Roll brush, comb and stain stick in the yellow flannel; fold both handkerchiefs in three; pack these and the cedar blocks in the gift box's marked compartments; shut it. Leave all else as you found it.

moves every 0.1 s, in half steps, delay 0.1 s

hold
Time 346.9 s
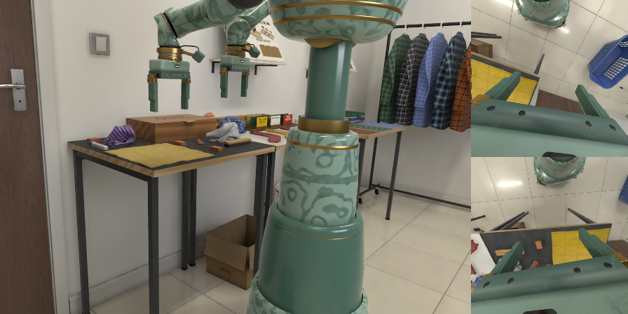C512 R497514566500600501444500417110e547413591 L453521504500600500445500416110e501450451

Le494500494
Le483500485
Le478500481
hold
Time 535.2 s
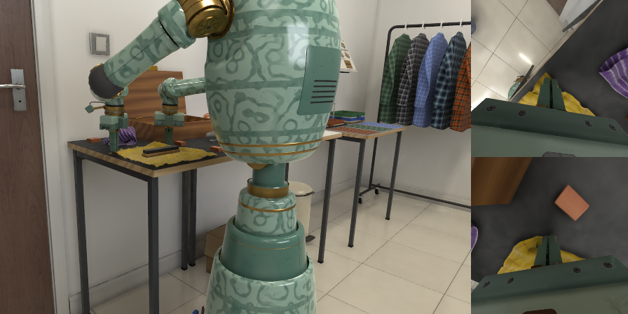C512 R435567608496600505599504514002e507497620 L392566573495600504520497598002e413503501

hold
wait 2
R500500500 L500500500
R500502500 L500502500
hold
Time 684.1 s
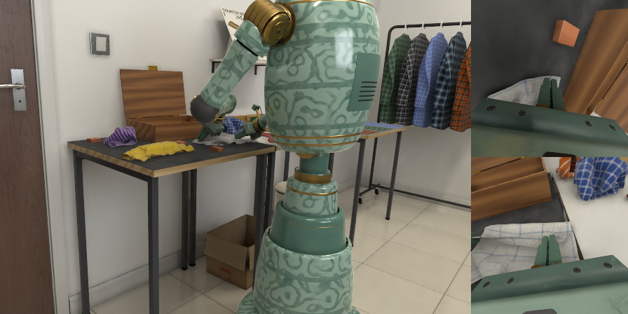C512 R503565662435548559567500574002e602521660 L462564635452576544443435551002e475522540

R507500493
hold
hold
hold
R500498500500500500524 L500498500500500500510
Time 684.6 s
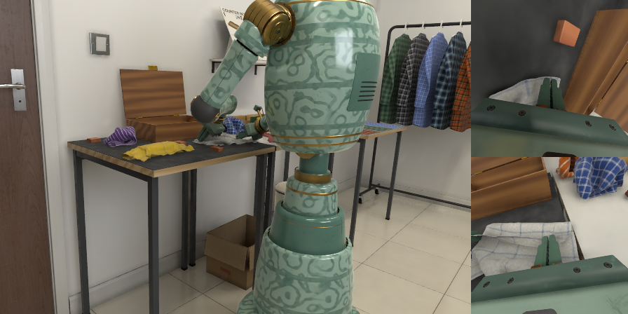C512 R504565661435547559567500574002e603521660 L463564635451576544444435551002e476522540

hold
hold
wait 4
R505498497 L503498493
R510498494 L507498489
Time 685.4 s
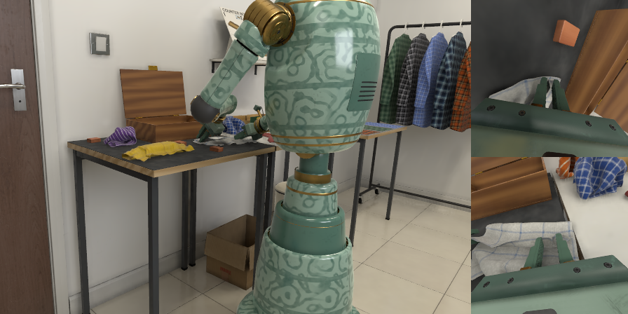C512 R504565661435547559567500574026e603521660 L463564635451576544444435551012e475522540

R517494489499500498500 L511496484
R520492487498500497500 L514492482
R520488490496500493500 L515490479499500498500
R517484494492500491500 L512488478498500497500
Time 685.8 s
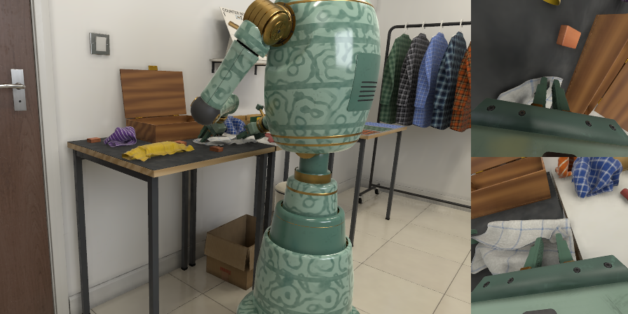C512 R507564659435549559567500574026e605521659 L465563632451576544444435551012e476523537

R516482495490500488500 L510486482495500496500
R514482496489500486500 L511484484494500494500
R514480496488500489500 L511482484494500494500
R512480497489500490500 L508482483494500494500
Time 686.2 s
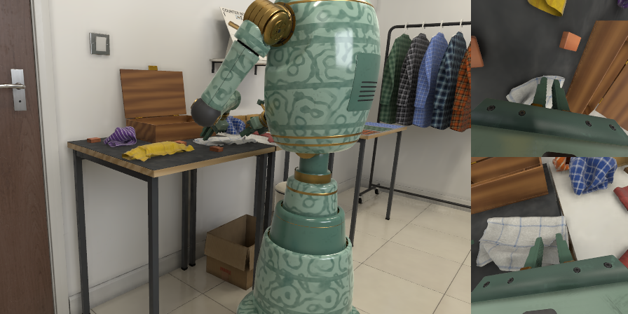C512 R511561658440559555567500574026e607520661 L468560627454579542442438553012e477524534

R509488499493500493500 L505488490
hold
hold
hold
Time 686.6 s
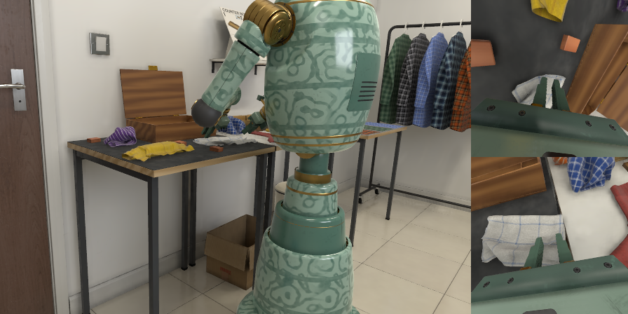C512 R513558657443565551567500574026e608518662 L469558625456581540440441554012e477525534

hold
R500498500499500498505 L504498500496506500519
R502496499497500495500 L506494498491512501500
R503496498493502493500 L508490497487520501500
R504496500489502490500 L512488497484526501500
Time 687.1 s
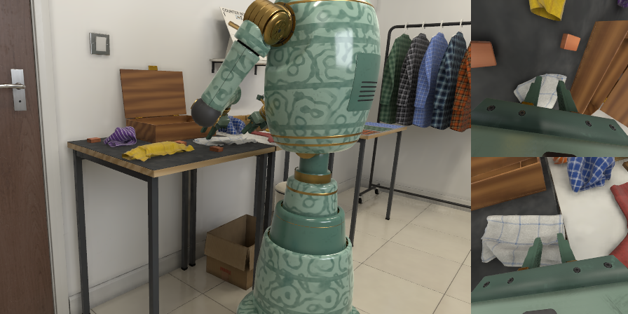C512 R513558657444566551567500574031e608518663 L470557625458582539443443559031e476524534

R504494500491500489500 L512488497482530502500
R504494500491500489500 L511486495481530503500
R504494500489500490500 L511486495481530503500
R504494500489502490500 L514488496481530500500
